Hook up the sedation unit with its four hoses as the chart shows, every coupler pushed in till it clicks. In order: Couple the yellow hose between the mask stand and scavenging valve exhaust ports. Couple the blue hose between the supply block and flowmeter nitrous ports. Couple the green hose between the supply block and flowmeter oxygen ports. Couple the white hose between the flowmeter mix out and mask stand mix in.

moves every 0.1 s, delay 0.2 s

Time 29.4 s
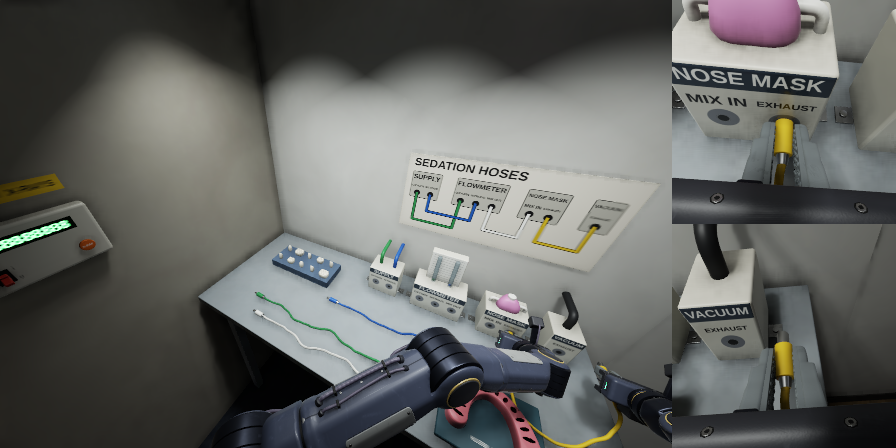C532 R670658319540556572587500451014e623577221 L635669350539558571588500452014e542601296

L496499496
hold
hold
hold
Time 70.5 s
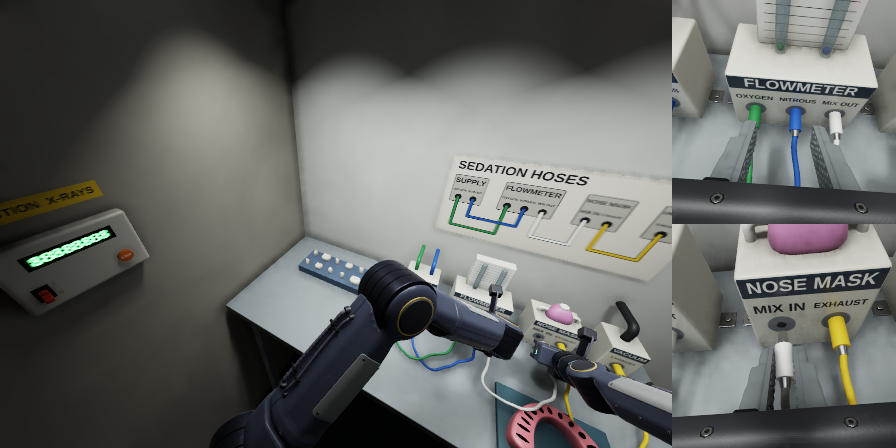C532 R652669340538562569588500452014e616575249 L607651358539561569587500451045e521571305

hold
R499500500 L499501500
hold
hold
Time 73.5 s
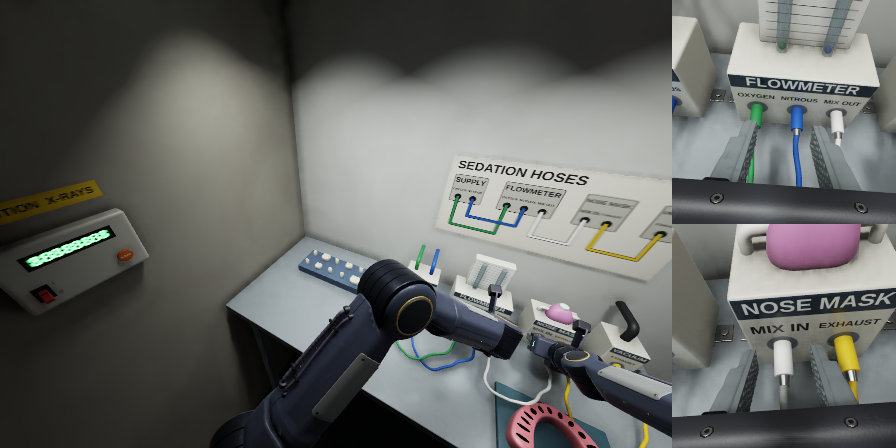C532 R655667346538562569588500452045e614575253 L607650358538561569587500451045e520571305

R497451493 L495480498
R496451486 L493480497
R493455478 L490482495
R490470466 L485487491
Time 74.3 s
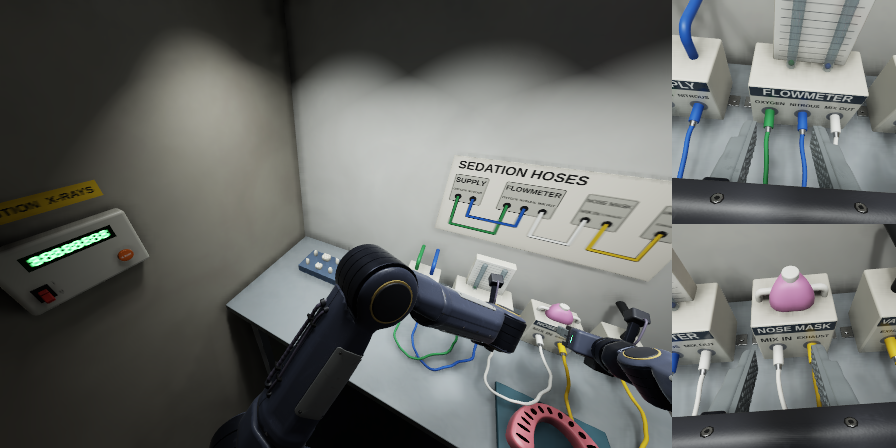C532 R650638328538562569587500452045e598554233 L599638353539561569587500451045e511561303

R497501492
hold
hold
hold
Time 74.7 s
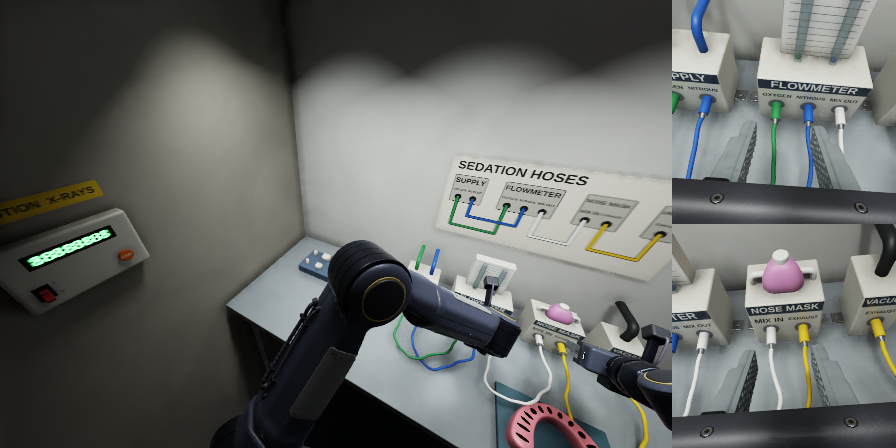C532 R649638323538562569588500452045e598553228 L597638352539561569587500451045e509560302

R499501499500500499500
hold
hold
hold
hold
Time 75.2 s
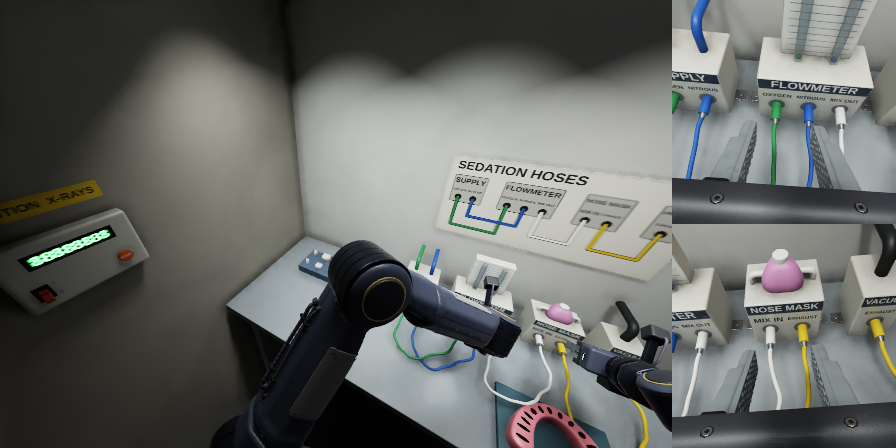C532 R649639323538562569588499452045e599553228 L597638352538561569587500451045e509560302

hold
hold
hold
hold
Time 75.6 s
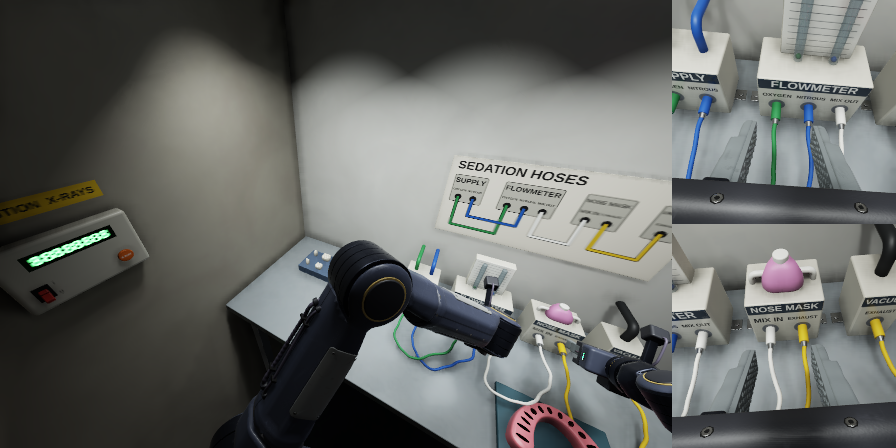C532 R649639323538562569588499452045e599553228 L597638352538561569587500451045e509560302

hold
hold
hold
hold
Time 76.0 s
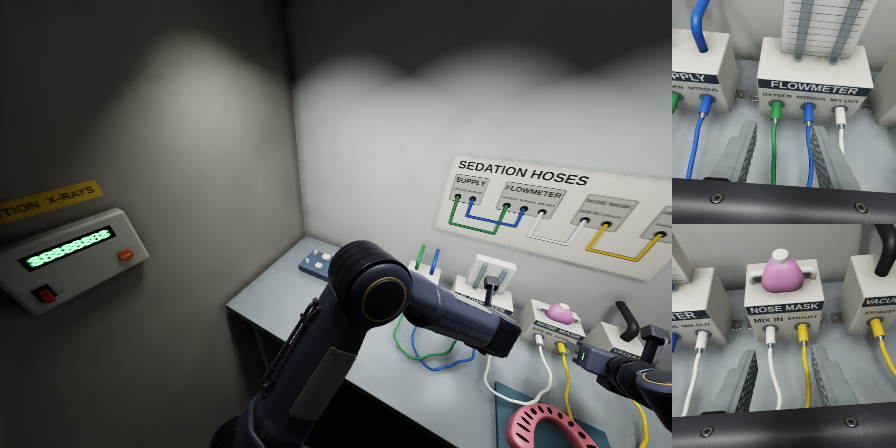C532 R649639323538562569588499452045e599553228 L597638352538561569587500451045e509560302

done
